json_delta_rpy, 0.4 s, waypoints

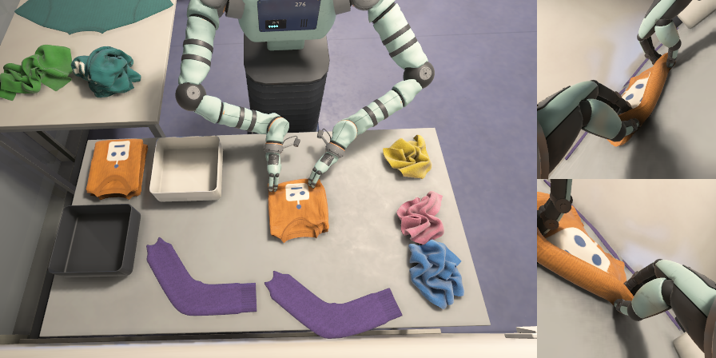R 555 -63 777, 50 -7 -87, 86 -12 50, 5, tips 13 33 103, 17 51 105, 4 51 105. L 544 70 776, 41 -29 -86, -71 49 -50, 5, tips 15 -34 102, 18 -52 105, 4 -52 104. Base. Camera 1003 -65 1797, -42 -2 -91, 3 100 -3

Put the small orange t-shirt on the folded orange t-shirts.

{"right": {"position": {"x": 7.6, "y": 0.1, "z": 107.4}, "rotation": {"roll": -0.2, "pitch": -2.8, "yaw": 0.1}, "grip": 0.00, "thumb": {"thumb_x": 2.0, "thumb_y": 14.0, "thumb_z": -5.0}, "index": {"index_x": 0.3, "index_y": -12.1, "index_z": -3.9}, "middle": {"middle_x": 0.0, "middle_y": -6.1, "middle_z": -2.0}}, "left": {"position": {"x": 7.6, "y": 0.2, "z": 107.7}, "rotation": {"roll": 0.2, "pitch": -2.6, "yaw": -0.3}, "grip": 0.00, "thumb": {"thumb_x": 0.0, "thumb_y": -12.0, "thumb_z": -5.0}, "index": {"index_x": -0.6, "index_y": 10.9, "index_z": -4.0}, "middle": {"middle_x": 0.3, "middle_y": 4.7, "middle_z": -2.1}}, "base": {"forward": -0.2, "left": 0.0, "turn_left": 0.0}}
